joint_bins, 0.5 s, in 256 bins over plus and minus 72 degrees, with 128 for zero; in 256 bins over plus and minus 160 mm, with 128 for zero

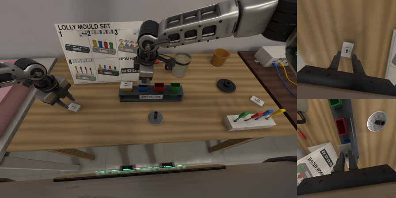R joints 95 17 -109 94 -96 64 -8, 464 -8 151, 18 10 -98, -98 6 -18, 13. L joints 83 65 -110 96 -97 64 -79, 418 358 58, 0 0 -100, 92 -39 0, 34. Torso joints 428. Base. Head -4 57. Camera 110 -4 528, 54 -3 -84, -6 -100 0

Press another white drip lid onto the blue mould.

123 125 125 124 123 124 130 0 128 128 128 128 128 128 128 79 128 128 128 128 128 128
